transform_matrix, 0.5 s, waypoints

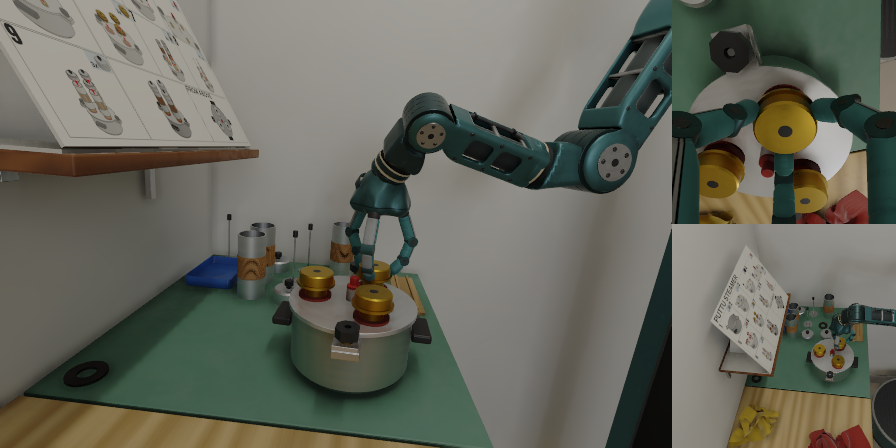R 519 18 148, 0 0 -100, -67 74 0, 48, tips 0 -32 152, 29 17 152, -27 16 152. Base. Camera 576 568 341, 2 -97 -22, -100 -4 7
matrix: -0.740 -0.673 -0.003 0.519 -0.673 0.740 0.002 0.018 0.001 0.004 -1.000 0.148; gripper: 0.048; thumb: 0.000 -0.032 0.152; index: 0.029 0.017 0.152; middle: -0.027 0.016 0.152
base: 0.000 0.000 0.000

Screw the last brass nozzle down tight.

matrix: -0.976 0.218 -0.002 0.518 0.218 0.976 0.002 0.019 0.002 0.002 -1.000 0.149; gripper: 0.033; thumb: 0.000 -0.024 0.150; index: 0.017 0.010 0.148; middle: -0.016 0.010 0.148
